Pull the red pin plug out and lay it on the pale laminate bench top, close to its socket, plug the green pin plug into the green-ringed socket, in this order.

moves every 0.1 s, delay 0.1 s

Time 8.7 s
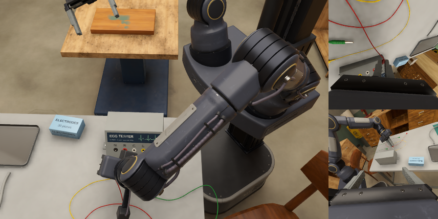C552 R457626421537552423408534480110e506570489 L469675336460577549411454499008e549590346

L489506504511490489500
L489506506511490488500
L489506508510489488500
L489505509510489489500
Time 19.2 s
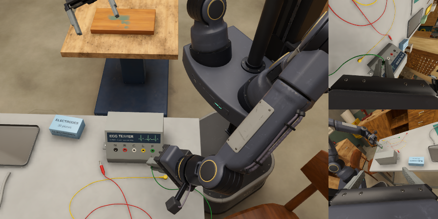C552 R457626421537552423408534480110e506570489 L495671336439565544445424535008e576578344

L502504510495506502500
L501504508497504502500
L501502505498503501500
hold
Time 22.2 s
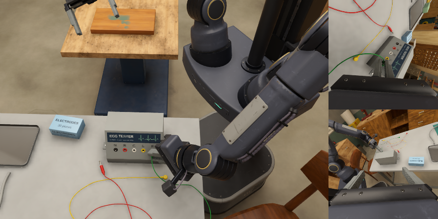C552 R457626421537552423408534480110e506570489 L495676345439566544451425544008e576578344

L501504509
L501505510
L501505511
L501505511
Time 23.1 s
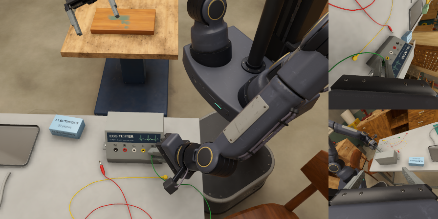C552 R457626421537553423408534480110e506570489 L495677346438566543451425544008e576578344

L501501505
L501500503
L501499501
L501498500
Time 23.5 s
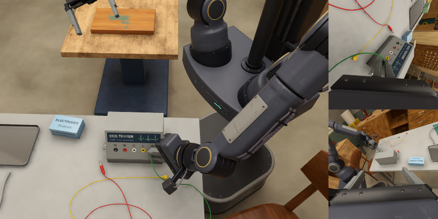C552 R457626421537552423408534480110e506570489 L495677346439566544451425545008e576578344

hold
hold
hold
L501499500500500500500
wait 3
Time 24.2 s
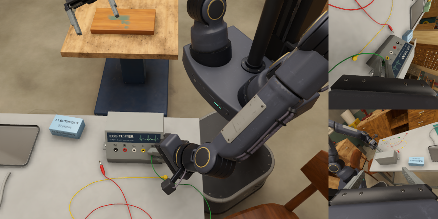C552 R457626421537552423408534480110e506570489 L495677346440566544451425545008e575578344

hold
hold
hold
hold
L501499500500500500522
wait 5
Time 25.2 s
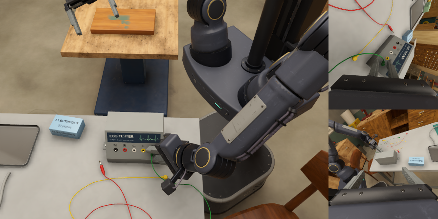C552 R457626421537552423408534480110e506570489 L495677346440567544450426545029e575578344

L502499500
L505494498
L509489494
L513483491
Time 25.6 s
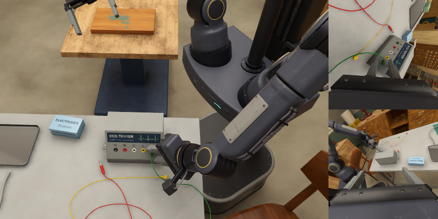C552 R457626421537552423408534480110e506570489 L496675345440567544451425545030e576578344

L516478489
L517471488
L518465487
L516463489
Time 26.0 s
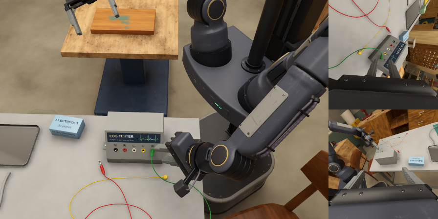C552 R457626421537552423408534480110e506570489 L502665340440567544450426545030e583574348

L514464491
L512469492
L510473493501501500500
L508479495
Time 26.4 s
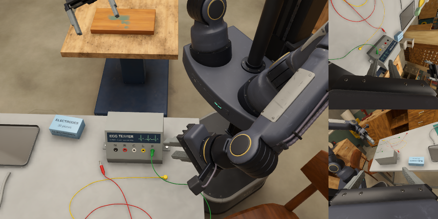C552 R457626421537552423408534480110e506570489 L507652336440567544450426545030e592570354

L507483496
L505488498
L503492499
hold
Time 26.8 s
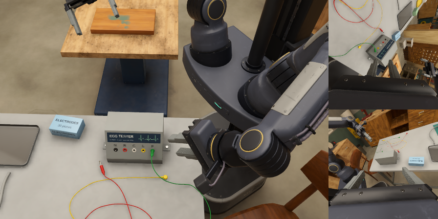C552 R457626421537552423408534480110e506570489 L510645335440566545451425544030e595569355

L501498500
hold
hold
hold
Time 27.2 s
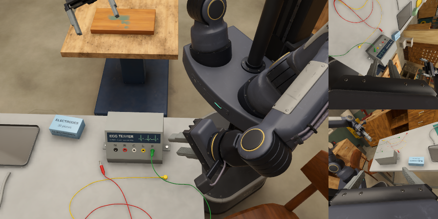C552 R457626421537552423408534480110e506570489 L510645334440566545451425544030e595569356

hold
hold
hold
hold
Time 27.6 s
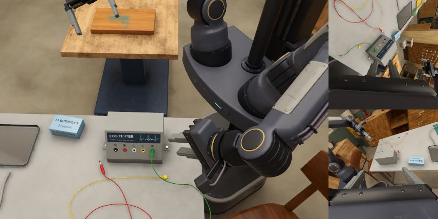C552 R457626421537552423408534480110e506570489 L510645334440566545451425544030e595569356

done
